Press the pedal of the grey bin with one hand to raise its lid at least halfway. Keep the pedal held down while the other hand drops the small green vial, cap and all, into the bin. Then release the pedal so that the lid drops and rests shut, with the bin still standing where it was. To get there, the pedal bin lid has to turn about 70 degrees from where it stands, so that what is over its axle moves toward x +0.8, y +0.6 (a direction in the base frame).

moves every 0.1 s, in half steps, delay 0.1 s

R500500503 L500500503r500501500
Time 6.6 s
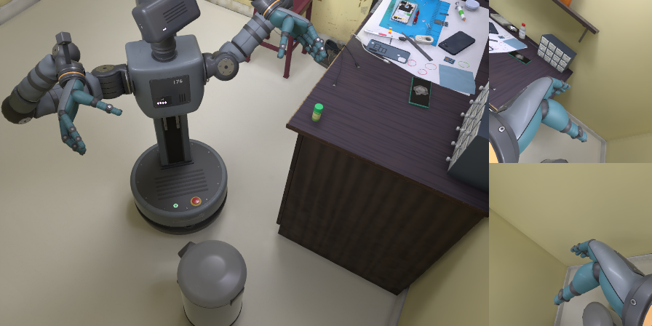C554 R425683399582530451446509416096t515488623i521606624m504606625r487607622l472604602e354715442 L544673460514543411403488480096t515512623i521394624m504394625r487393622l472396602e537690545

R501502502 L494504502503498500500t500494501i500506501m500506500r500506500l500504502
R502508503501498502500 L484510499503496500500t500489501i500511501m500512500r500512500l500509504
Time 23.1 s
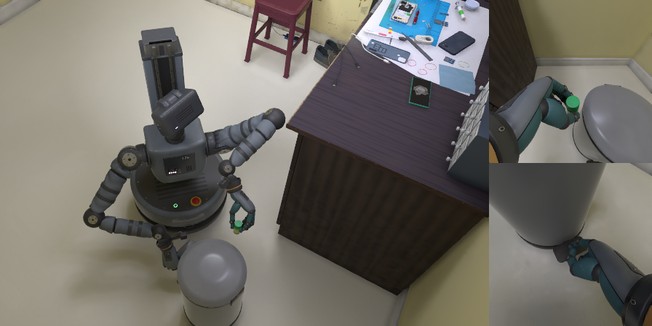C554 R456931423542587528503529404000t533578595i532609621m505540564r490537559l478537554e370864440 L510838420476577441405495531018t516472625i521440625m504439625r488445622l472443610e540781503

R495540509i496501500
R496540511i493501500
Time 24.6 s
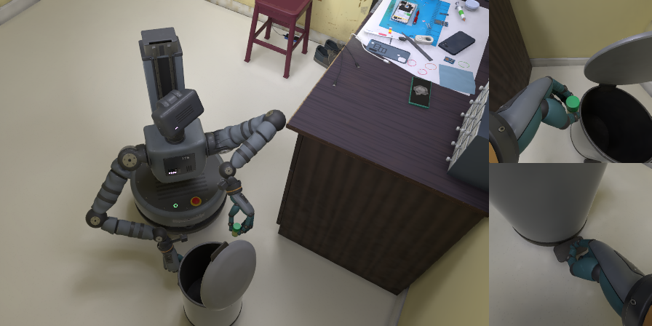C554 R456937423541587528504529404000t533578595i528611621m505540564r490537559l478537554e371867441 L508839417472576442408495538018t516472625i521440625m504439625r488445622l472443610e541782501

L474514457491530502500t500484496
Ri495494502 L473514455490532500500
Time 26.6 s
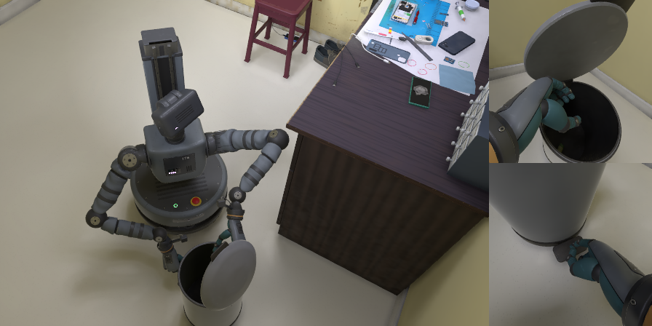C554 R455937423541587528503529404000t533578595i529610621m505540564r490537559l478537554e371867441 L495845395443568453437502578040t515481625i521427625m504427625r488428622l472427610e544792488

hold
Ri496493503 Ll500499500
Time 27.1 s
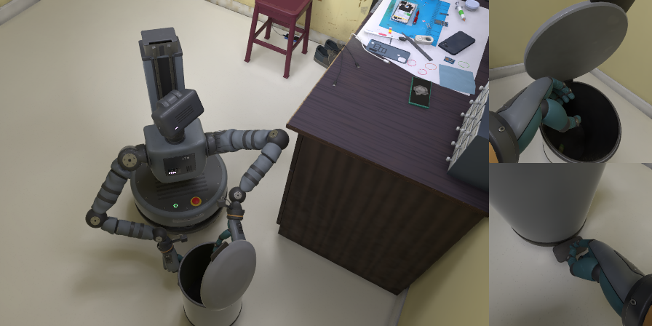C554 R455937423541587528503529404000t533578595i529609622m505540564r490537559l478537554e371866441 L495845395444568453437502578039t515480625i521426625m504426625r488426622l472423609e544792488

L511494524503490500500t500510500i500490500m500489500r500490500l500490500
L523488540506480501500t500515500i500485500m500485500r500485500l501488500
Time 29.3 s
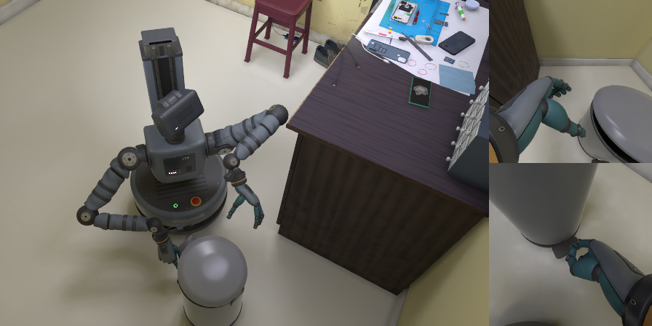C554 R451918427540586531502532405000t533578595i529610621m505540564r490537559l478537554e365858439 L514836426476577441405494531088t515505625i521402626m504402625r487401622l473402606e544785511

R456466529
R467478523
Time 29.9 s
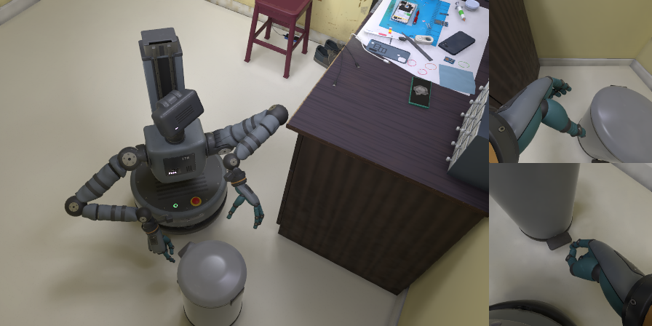C554 R442911433540586531503533405000t533578595i529610621m505540564r490537559l478537554e355851445 L514836426476577441405494531088t515505625i521402626m504402625r487401622l473402606e544785511

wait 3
R502500499
hold
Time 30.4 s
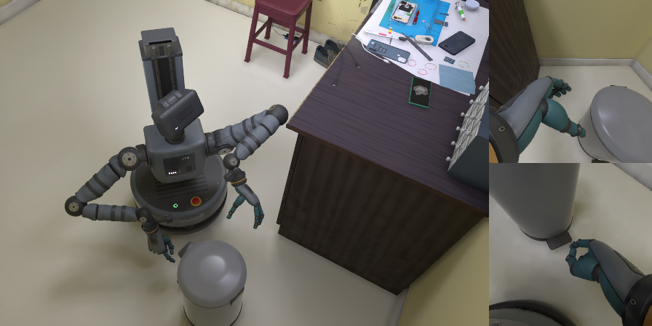C554 R442911433540586531503533406000t533578595i529610621m505540564r490537559l478537554e355851445 L514836426476577441405494531088t515505625i521402626m504402625r487401622l473402606e544785511

R500500500
hold
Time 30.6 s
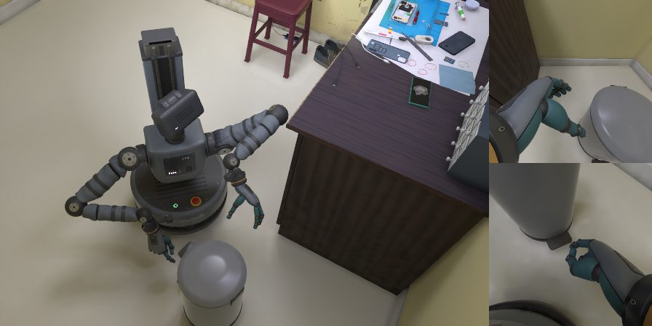C554 R442911433540586531503533406000t533578595i529610621m505540564r490537559l478537554e355851444 L514836426476577441405494531088t515505625i521402626m504402625r487401622l473402606e544785511

hold
hold
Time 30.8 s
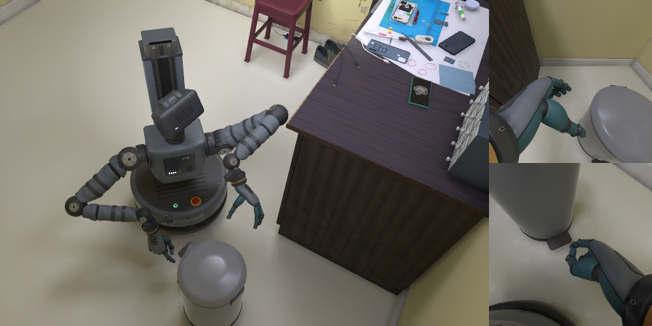C554 R442911433540586531503533406000t533578595i529610621m505540564r490537559l478537554e355851444 L514836426476577441405494531088t515505625i521402626m504402625r487401622l473402606e544785511

hold
hold
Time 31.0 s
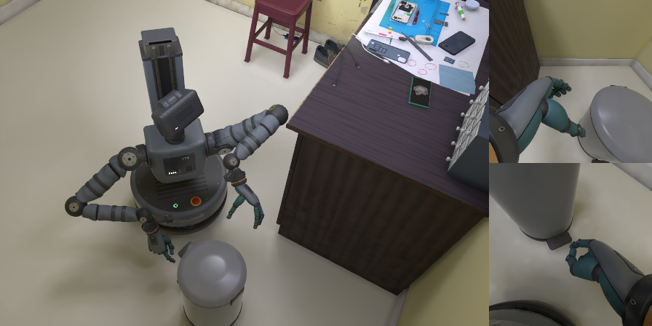C554 R442911433540586531503533406000t533578595i529610621m505540564r490537559l478537554e355851444 L514836426476577441405494531088t515505625i521402626m504402625r487401622l473402606e544785511

hold
hold
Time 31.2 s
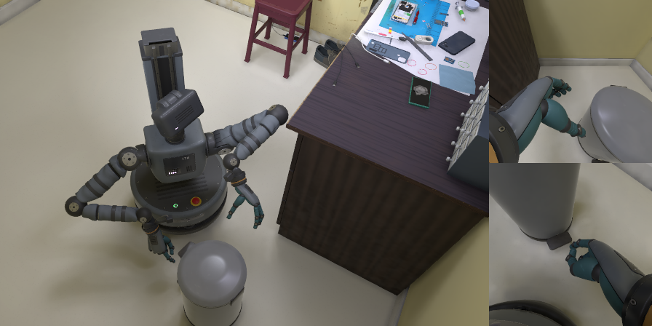C554 R442911433540586531503533406000t533578595i529610621m505540564r490537559l478537554e355851444 L514836426476577441405494531088t515505625i521402626m504402625r487401622l473402606e544785511

done
